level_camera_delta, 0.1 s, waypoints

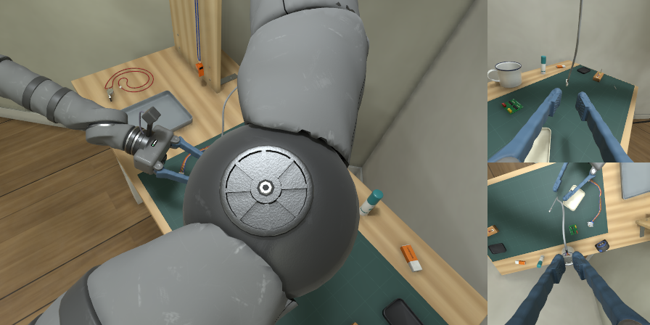R 71 311 421, 12 99 7, -51 0 86, 14. L -25 572 364, 92 20 -33, -34 1 -94, 26. Camera 1496, 6 81 58, 100 -7 0

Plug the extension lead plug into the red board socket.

R500500500500500500496 L532492491499501502500
